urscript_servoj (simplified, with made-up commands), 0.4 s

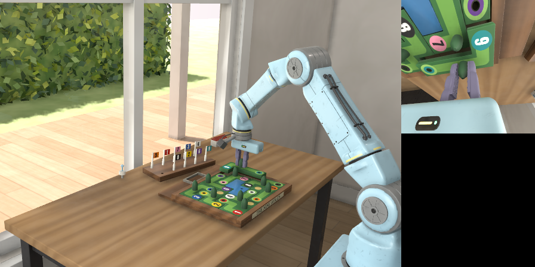R joints 16 40 -6 91 -10 57 52, 586 -186 842, 0 0 -100, 100 0 0, 16. Torso joints 423. Base. Camera -131 1047 1407, 56 -77 -31, -80 -60 5
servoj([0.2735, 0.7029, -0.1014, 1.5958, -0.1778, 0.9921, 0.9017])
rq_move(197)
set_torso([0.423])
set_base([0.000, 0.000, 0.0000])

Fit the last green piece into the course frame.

servoj([0.2715, 0.7056, -0.1015, 1.6004, -0.1750, 0.9837, 0.9060])
rq_move(255)
